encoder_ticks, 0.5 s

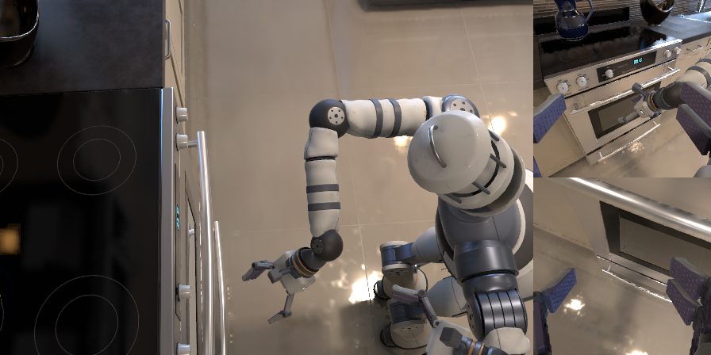R joints 129 3 70 98 56 60 87, 505 107 779, 62 26 -74, 40 -92 0, 103. L joints 18 78 -101 144 111 74 28, 304 244 1086, 83 -47 -29, -50 -86 -3, 120. Torso joints 354. Camera 527 446 2148, -4 -43 -90, -100 7 1
3519,2082,2849,3160,2686,2731,3037,103,2258,2932,903,3684,3310,2892,2367,120,354

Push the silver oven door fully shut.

3520,2080,2850,3159,2693,2732,3032,120,2258,2932,903,3683,3309,2892,2368,120,354
